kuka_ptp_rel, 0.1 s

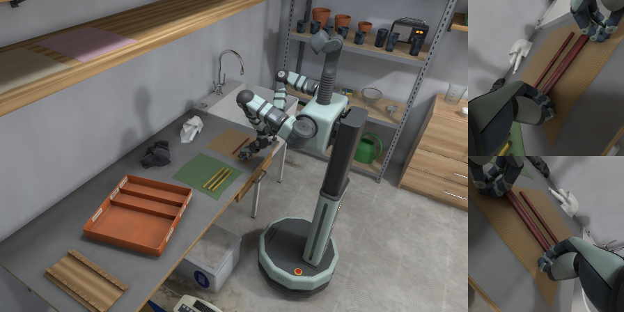R joints 98 8 46 127 61 55 19, 386 -75 861, 4 2 -100, 99 12 4, 0, tips 12 40 101, 17 45 104, 3 45 104, -10 44 102. L joints 109 -2 30 129 40 52 20, 387 87 862, 2 -2 -100, -99 13 -2, 0, tips 13 -35 103, 17 -46 105, 3 -48 105, -11 -43 103. Torso joints 794. Base. Camera -305 1377 2039, 41 -67 -62, -84 -54 3

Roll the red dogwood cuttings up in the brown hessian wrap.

R: SET_thumb({thumb_x -0.1, thumb_y 1.3, thumb_z -0.1})
R: SET_index({index_x 0.2, index_y -2.0, index_z 0.1})
R: SET_middle({middle_x -0.1, middle_y -1.0, middle_z 0.0})
R: SET_ring({ring_x 0.0, ring_y -2.2, ring_z 0.0})
L: SET_thumb({thumb_x 0.0, thumb_y -1.9, thumb_z 0.1})
L: SET_index({index_x -0.1, index_y 3.0, index_z 0.8})
L: SET_middle({middle_x 0.0, middle_y 2.4, middle_z 1.0})
L: SET_ring({ring_x -0.1, ring_y 1.8, ring_z 0.2})
